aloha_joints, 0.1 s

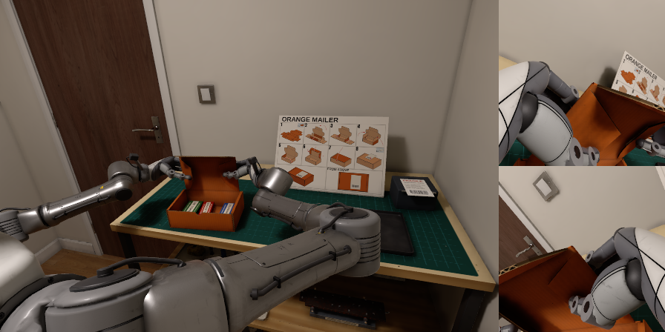R joints 63 54 -74 89 42 5 112, 778 -78 997, 1 95 -31, 99 2 10, 4, tips 17 41 132, 25 61 134, 6 61 134, -11 64 130. L joints 46 43 -44 98 47 -22 90, 765 56 998, 11 -94 -31, -99 -8 -10, 26, tips 14 -20 134, 25 -62 136, 6 -62 136, -11 -68 131. Torso joints 656. Base. Camera -43 -444 1419, 86 30 -41, 29 -95 -7
[0.811, 0.744, -0.771, 1.714, 0.825, -0.377, 1.567, 0.25, 0.014, -0.020, 0.134, 0.025, -0.062, 0.136, 0.006, -0.062, 0.136, -0.011, -0.068, 0.131, 1.108, 0.938, -1.299, 1.560, 0.736, 0.083, 1.949, 0.04, 0.017, 0.041, 0.132, 0.025, 0.061, 0.134, 0.006, 0.061, 0.134, -0.011, 0.064, 0.130, 0.656, 0.000, 0.000, 0.000]

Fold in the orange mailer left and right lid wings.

[0.817, 0.739, -0.774, 1.701, 0.828, -0.373, 1.564, 0.18, 0.015, -0.031, 0.133, 0.024, -0.060, 0.134, 0.006, -0.061, 0.135, -0.011, -0.068, 0.132, 1.107, 0.937, -1.298, 1.560, 0.736, 0.081, 1.948, 0.00, 0.009, 0.054, 0.127, 0.024, 0.055, 0.132, 0.006, 0.057, 0.132, -0.011, 0.064, 0.130, 0.656, 0.000, 0.000, 0.000]
